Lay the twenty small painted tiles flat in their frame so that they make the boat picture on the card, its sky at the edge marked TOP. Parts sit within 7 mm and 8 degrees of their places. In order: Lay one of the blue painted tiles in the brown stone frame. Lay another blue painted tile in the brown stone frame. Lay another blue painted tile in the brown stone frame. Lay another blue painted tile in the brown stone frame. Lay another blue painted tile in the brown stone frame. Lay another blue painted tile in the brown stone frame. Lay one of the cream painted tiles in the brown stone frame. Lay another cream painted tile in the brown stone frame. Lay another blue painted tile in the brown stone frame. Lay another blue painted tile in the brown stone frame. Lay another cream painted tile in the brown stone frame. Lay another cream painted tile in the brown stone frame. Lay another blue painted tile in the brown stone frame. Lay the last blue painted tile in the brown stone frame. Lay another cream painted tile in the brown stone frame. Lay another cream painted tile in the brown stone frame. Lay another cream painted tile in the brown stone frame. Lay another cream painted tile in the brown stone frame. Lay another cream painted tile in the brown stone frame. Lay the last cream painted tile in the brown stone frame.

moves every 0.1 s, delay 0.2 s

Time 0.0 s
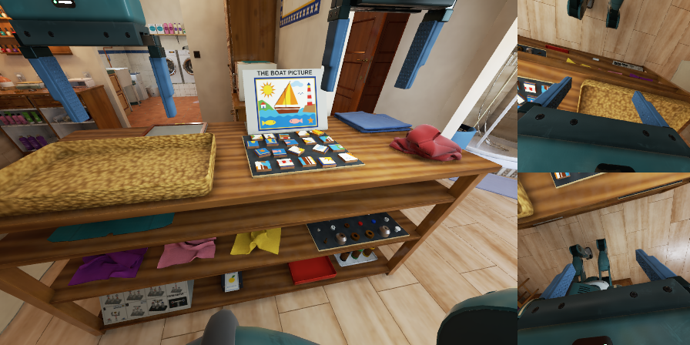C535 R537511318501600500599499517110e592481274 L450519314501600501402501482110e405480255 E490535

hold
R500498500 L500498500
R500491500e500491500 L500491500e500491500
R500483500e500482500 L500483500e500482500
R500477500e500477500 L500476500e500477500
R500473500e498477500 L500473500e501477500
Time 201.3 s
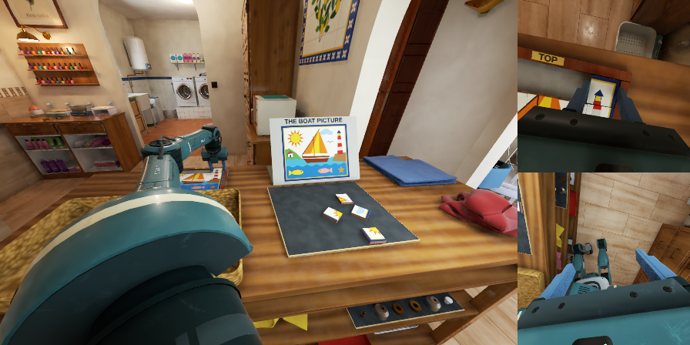C530 R596513227500600499554499416110e576483159 L448604441498594533600500506049e438546349 E557530

hold
hold
L500500500500500500510
L500500500500500500509
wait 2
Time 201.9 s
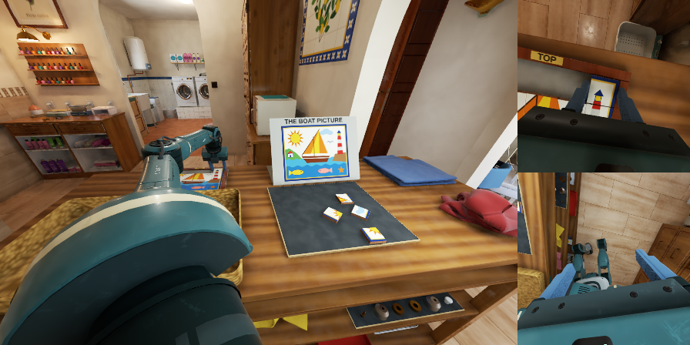C530 R596513227500600499554499416110e576483159 L448604441498594533600500506058e439546349 E557530

L500497500
L500492500
L504483498500502499500
L512474494500505499500
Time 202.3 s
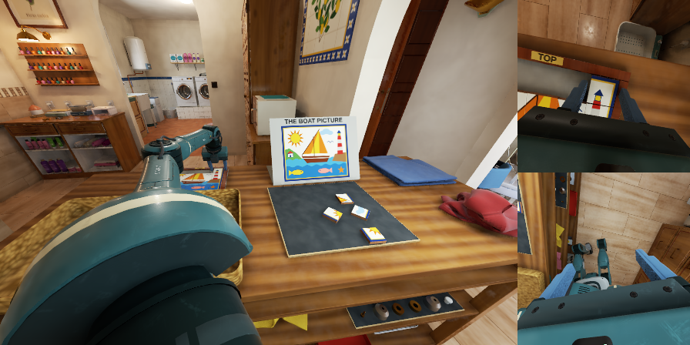C530 R596513227500600499554499416110e576483159 L448603441498594533600500506058e438546349 E557530

L525470488501511500500
L540471480501518500500
L550477475501523500500
L555485472502526500500
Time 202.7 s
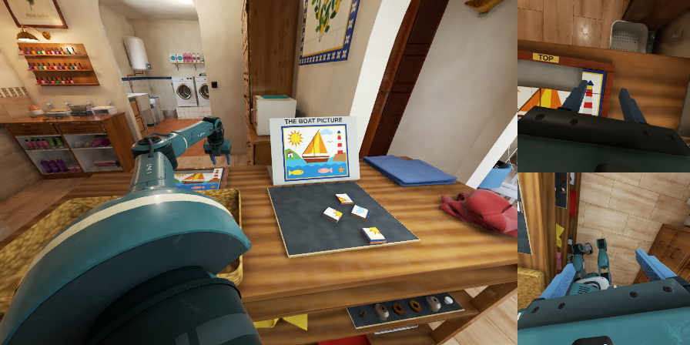C530 R596513227500600499554499416110e576483159 L458591436503594534600500490058e433543346 E557530

L558492470502527500500
L559497470501527499500
L560499469500528499500
L559500469501528499500
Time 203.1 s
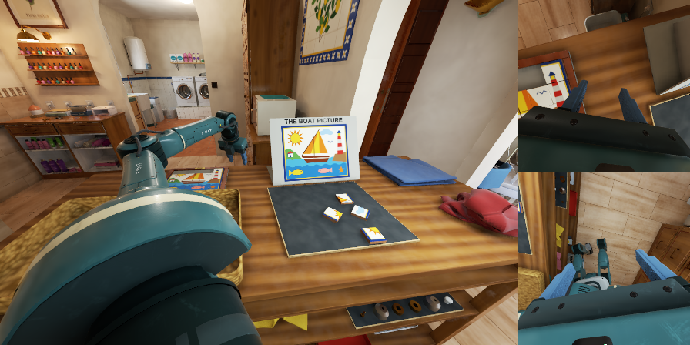C530 R596513227500600499554499416110e576483159 L482587424516593532589501454058e430541345 E557530

L559500469501527499500
L558500469501527499500
L559500468500527499500
L558500468500527498500
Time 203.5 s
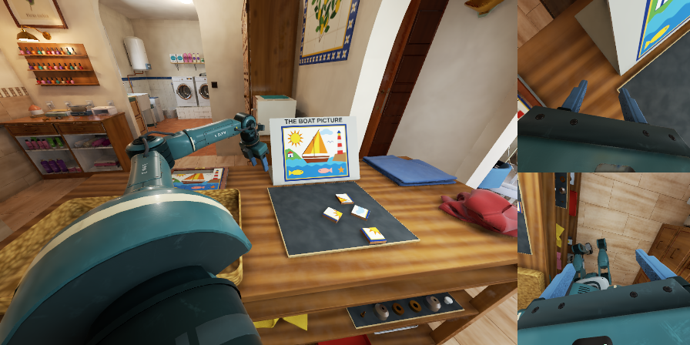C530 R596513227500600499554499416110e576483159 L507587410528593525564501423058e435543347 E557530

L558500468500527498500
L558500468500527498500e531506512
L558500468500527499500
L557499468501527498500
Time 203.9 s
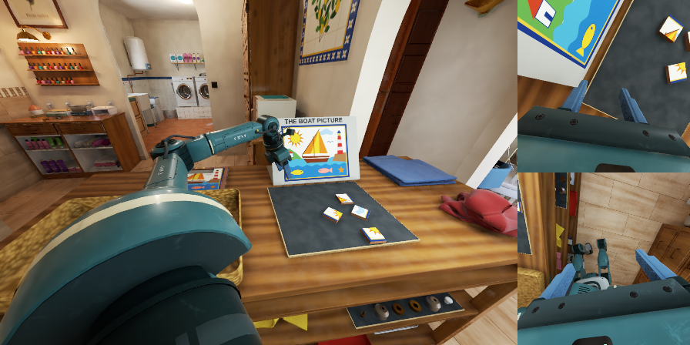C530 R596513227500600499554499416110e576483159 L531587397537592512529500404058e447547352 E557530

L556500467500527498500
L556500468500527498500
L557500467499527498500
L556501467499527499500
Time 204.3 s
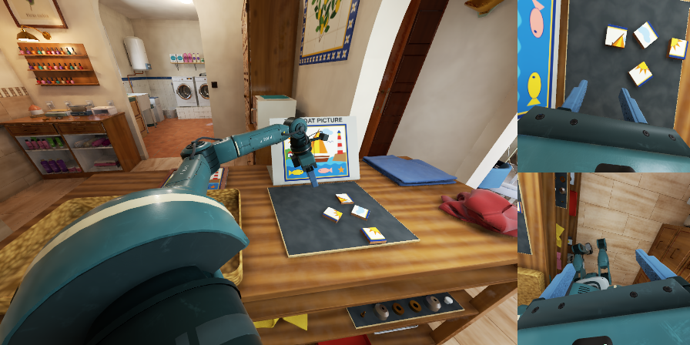C530 R596513227500600499554499416110e576483159 L555587383541591496489501401058e465550356 E557530

L555505467500527499500
L553512468500526498500
L545519473499522498500
L534523480499516499500
